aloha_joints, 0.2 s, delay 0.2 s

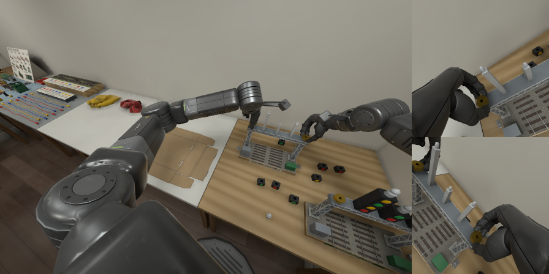R joints 96 17 -96 68 86 -47 17, 629 7 168, -2 7 -100, 80 61 3, 16, tips 12 31 124, 24 63 125, 6 60 125, -9 40 64, -21 39 57. L joints 72 42 -63 102 41 -88 69, 571 211 168, 4 -5 -100, -95 -30 -2, 17, tips 16 -29 124, 24 -61 125, 6 -62 124, -10 -41 63, -21 -39 58. Torso joints 258. Base. Head 40 43. Camera 91 53 587, 51 47 -73, 64 -77 -5
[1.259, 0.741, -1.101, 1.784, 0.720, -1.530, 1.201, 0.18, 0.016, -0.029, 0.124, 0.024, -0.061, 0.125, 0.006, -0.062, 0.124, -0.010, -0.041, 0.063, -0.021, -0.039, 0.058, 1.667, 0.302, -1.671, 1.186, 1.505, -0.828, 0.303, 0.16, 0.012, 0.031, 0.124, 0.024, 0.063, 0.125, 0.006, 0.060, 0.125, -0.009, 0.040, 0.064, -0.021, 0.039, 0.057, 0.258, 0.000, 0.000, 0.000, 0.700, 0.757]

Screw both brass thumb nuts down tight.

[1.236, 0.852, -1.050, 1.692, 1.100, -1.161, 0.469, 0.02, 0.017, -0.048, 0.118, 0.022, -0.049, 0.121, 0.006, -0.053, 0.121, -0.010, -0.041, 0.059, -0.020, -0.039, 0.055, 1.758, 0.213, -1.814, 1.289, 1.123, -1.037, 1.263, 0.00, 0.019, 0.052, 0.117, 0.022, 0.052, 0.121, 0.006, 0.052, 0.122, -0.010, 0.040, 0.059, -0.021, 0.040, 0.054, 0.258, 0.000, 0.000, 0.000, 0.697, 0.757]
